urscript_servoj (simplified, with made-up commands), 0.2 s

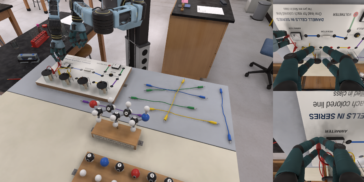R joints 98 27 -119 98 83 -51 -53, 503 -60 916, 23 16 -96, -60 80 -1, 0, tips 19 -4 131, 19 6 132, -19 7 131, -19 -7 131. L joints 96 26 -92 121 -99 99 -139, 388 67 1047, 25 19 -95, -60 80 -1, 19, tips 19 18 131, 19 -18 131, -19 -18 131, -19 18 131. Torso joints 751. Base. Camera 653 1034 1585, -42 -57 -70, -81 58 2
right: servoj([1.7110, 0.4669, -2.0844, 1.7050, 1.4481, -0.8849, -0.9260])
right: rq_move(255)
right: set_thumb([0.019, -0.004, 0.131])
right: set_index([0.019, 0.006, 0.132])
right: set_middle([-0.019, 0.007, 0.131])
right: set_ring([-0.019, -0.007, 0.131])
left: servoj([1.6822, 0.4568, -1.6124, 2.1078, -1.7235, 1.7331, -2.4298])
left: rq_move(210)
left: set_thumb([0.019, 0.018, 0.131])
left: set_index([0.019, -0.018, 0.131])
left: set_middle([-0.019, -0.018, 0.131])
left: set_ring([-0.019, 0.018, 0.131])
set_torso([0.751])
set_base([0.000, 0.000, 0.0000])

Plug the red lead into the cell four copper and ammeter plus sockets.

right: servoj([1.6911, 0.4535, -2.0911, 1.6799, 1.4565, -0.8843, -0.9391])
right: rq_move(254)
right: set_thumb([0.019, 0.010, 0.124])
right: set_index([0.019, -0.016, 0.119])
right: set_middle([-0.019, -0.014, 0.120])
right: set_ring([-0.019, 0.015, 0.119])
left: servoj([1.6835, 0.4554, -1.6106, 2.1030, -1.7208, 1.7343, -2.4336])
left: rq_move(209)
left: set_middle([-0.019, -0.019, 0.131])
left: set_ring([-0.019, 0.019, 0.131])
set_torso([0.750])
set_base([0.000, 0.000, 0.0002])
